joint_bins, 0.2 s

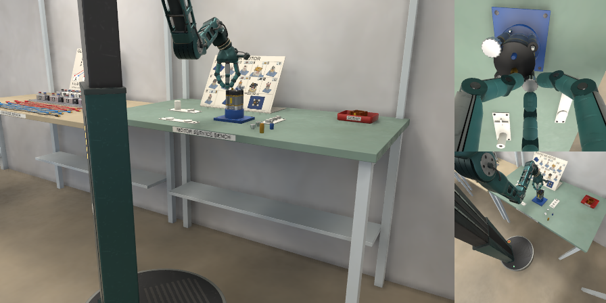R joints -50 24 89 -25 -82 -142, 426 334 1005, 0 0 -100, -99 -14 0, 20, tips 0 -18 151, 16 9 151, -16 9 151. Torso joints 826. Base. Camera -227 -1204 1166, 38 89 -26, 92 -39 0

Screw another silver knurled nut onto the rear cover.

135 124 134 158 141 82 33 128 127 129 126 128 127 129 128 128 128 128 128 128
